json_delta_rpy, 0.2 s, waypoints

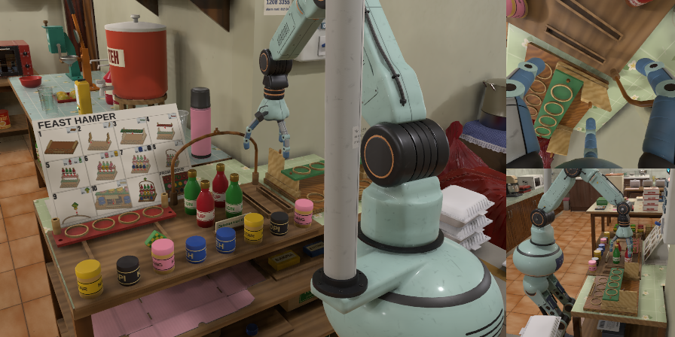R 495 -84 176, 1 -1 -100, 100 -4 1, 132, tips 0 -74 146, 64 37 146, -64 37 146. Base. Camera -491 666 634, 75 -52 -40, -56 -83 3

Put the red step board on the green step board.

{"arm": {"position": {"x": 6.8, "y": 105.1, "z": -0.1}, "rotation": {"roll": 0.3, "pitch": 0.2, "yaw": 0.7}, "thumb": {"thumb_x": 0.0, "thumb_y": -0.2, "thumb_z": 0.0}, "index": {"index_x": 0.6, "index_y": 0.4, "index_z": -0.5}, "middle": {"middle_x": -0.5, "middle_y": 0.7, "middle_z": -0.3}}, "base": {"forward": 0.3, "left": -0.3, "turn_left": 0.0}}
